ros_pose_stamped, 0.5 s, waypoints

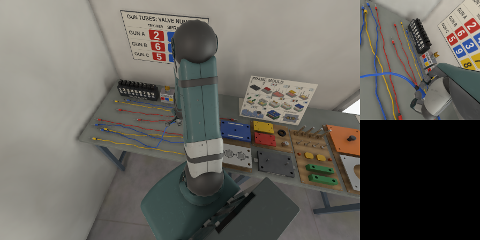R 412 -165 205, -13 -7 -99, 95 -29 -11, 1, tips 19 35 106, 18 57 107, 7 45 63. Base. Head -37 55. Camera -2 130 953, 46 -34 -82, -60 -80 0
pose: {position: {x: 0.4125, y: -0.1648, z: 0.2050}, orientation: {x: -0.798, y: -0.598, z: 0.075, w: 0.010}}
gripper: {position: 0.0015}
thumb: {thumb_x: 0.0191, thumb_y: 0.0348, thumb_z: 0.1060}
index: {index_x: 0.0185, index_y: 0.0572, index_z: 0.1074}
middle: {middle_x: 0.0066, middle_y: 0.0454, middle_z: 0.0625}
base: {forward: 0.0000, left: 0.0000, turn_left: 0.000}
head: {pan: -0.638, tilt: 0.961}

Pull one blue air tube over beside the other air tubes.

pose: {position: {x: 0.3083, y: -0.2014, z: 0.0474}, orientation: {x: -0.855, y: -0.513, z: 0.073, w: -0.028}}
gripper: {position: 0.0000}
thumb: {thumb_x: 0.0209, thumb_y: 0.0494, thumb_z: 0.0984}
index: {index_x: 0.0216, index_y: 0.0438, index_z: 0.0989}
middle: {middle_x: 0.0066, middle_y: 0.0454, middle_z: 0.0624}
base: {forward: -0.0001, left: 0.0000, turn_left: 0.000}
